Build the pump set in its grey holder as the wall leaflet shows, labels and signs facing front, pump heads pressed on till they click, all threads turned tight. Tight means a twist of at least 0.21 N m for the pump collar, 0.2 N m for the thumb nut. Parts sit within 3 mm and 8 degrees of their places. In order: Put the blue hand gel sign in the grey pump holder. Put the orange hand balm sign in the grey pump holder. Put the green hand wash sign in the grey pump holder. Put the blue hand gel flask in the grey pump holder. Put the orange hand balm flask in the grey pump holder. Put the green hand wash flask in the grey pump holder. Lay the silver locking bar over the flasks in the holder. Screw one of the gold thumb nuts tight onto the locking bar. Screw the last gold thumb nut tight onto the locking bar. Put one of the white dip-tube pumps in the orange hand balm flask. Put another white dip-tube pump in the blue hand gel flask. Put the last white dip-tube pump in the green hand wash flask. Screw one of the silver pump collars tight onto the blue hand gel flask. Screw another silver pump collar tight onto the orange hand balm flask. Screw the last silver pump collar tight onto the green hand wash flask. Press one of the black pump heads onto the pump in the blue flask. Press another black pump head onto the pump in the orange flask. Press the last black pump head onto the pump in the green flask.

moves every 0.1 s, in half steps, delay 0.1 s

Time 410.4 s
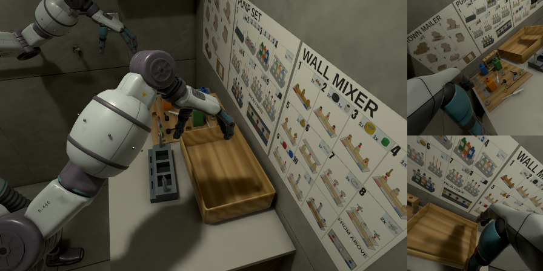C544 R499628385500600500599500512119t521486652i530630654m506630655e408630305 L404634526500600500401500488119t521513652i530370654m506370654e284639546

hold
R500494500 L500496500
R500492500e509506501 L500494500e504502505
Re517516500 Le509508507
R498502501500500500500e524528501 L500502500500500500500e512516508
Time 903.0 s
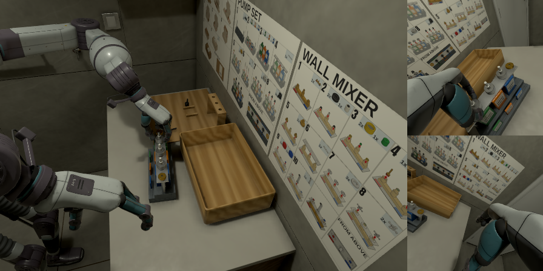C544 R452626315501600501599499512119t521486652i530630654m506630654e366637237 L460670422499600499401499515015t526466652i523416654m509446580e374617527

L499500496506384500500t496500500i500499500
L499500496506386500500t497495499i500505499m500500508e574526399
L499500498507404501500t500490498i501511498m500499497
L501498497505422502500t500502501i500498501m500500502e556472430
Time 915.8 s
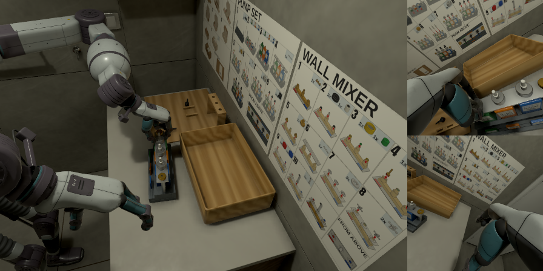C544 R452626315501600501599499512119t521486652i530630654m506630654e366637237 L460671423500600501405500468013t526466653i523420655m509444579e384604519

L499498498497530499500
L499498498497526499500t496476493
L499498498500518500500
L500500500500496500500
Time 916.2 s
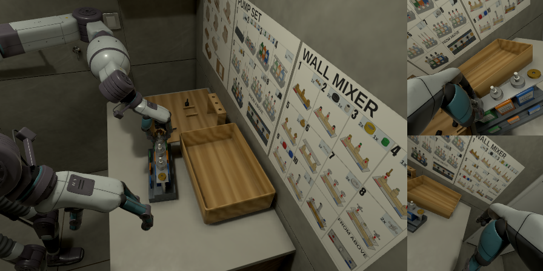C544 R452626315501600501599499512119t521486652i530630654m506630654e366637237 L460671423500600501401500484013t528465653i523420655m509444579e381604523

Lt493477493
hold
hold
hold
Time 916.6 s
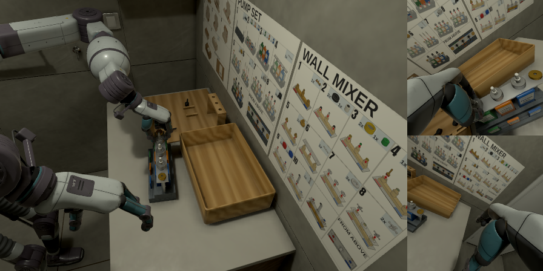C544 R452626315501600501599499512119t521486652i530630654m506630654e366637237 L460671423501600500402501479013t527465653i523420655m509444579e381604522

Lt495483495i503519494
Lt499495499i501506499
Lt500501500i500499500
hold
Lt499501500
Li500500499
Lt499503500i500497500
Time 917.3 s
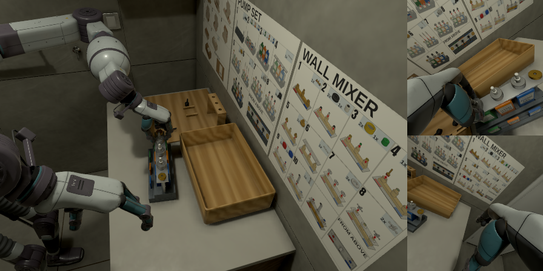C544 R452626315501600501599499512119t521486652i530630654m506630654e366637237 L460671423500600500402500480017t527468653i523417655m509444579e381604522

Lt497506500i499494500m500501505
Lt495506500i499494500m500502509
Lt496503500i500497500m500502509
Lt497500500m500500507
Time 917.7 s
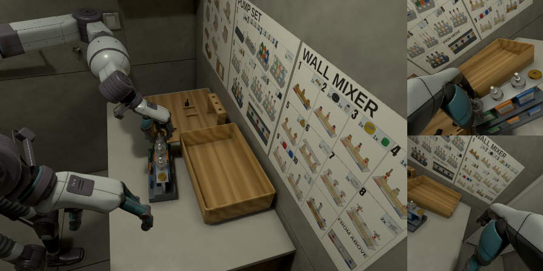C544 R452626315501600501599499512119t521486652i530630654m506630654e366637237 L460671423500600500402500480024t524473653i522412655m509446585e381604522

Lm500499505
Lm500499504
hold
hold
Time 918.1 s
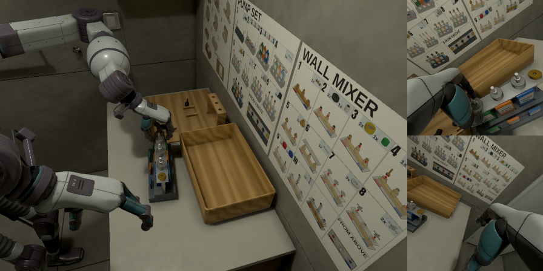C544 R452626315501600501599499512119t521486652i530630654m506630654e366637237 L460671423500600500402500480024t522473653i523411655m509445592e381604522

L500484500
L500466500500502500500t500498500i500502500
L499448509500508500500t500497500e488470513
L499448518500516500500t500489498i501510498m500500498e477468524
L499466530500528500500t500498500i500502500m500500501e460480540
